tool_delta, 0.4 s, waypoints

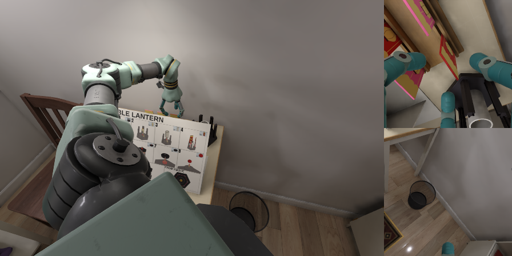R 441 297 -69, -21 52 83, 97 -2 26, 142, tips 0 -82 147, 71 41 147, -71 41 147. L -91 583 651, 0 100 0, 23 0 97, 56, tips 0 36 147, 31 -18 147, -31 -18 147. Base. Head 52 47. Camera 715, 0 73 68, 100 0 0

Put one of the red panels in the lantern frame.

R500500500 L499499516500500500485t500492500i494504500m507504500 B500500500
